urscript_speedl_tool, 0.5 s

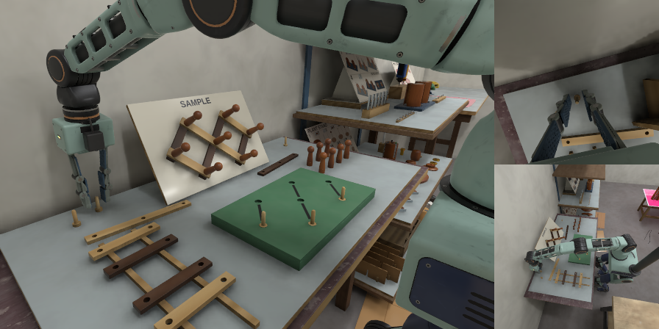R -347 301 586, -8 99 7, 66 0 75, 29. Base. Camera 1073, 0 36 93, 100 0 0

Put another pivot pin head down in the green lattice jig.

speedl(in_tool([0.000, 0.000, 0.006, 0.00, 0.00, 0.00]), a=5)
rq_move(202)
set_base([0.000, 0.000, 0.000])
